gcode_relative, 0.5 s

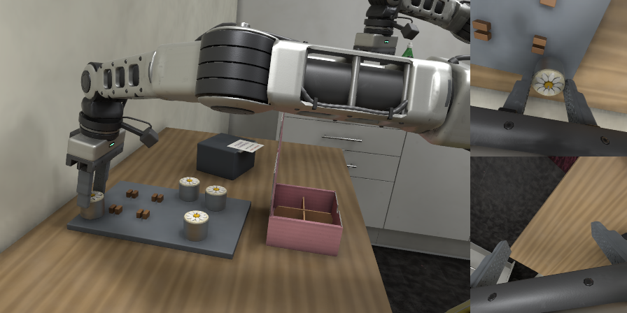R 389 -108 243, 0 0 -100, 0 100 0, 110. L 549 503 55, 13 11 -98, -62 78 0, 43. Base. Camera -68 733 374, 69 -64 -35, -66 -75 7

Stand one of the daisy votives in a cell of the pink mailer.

T2 G91 G1 X-15.0 Y-55.6 Z66.1 A0.0 B0.0 C0.0 S40.7
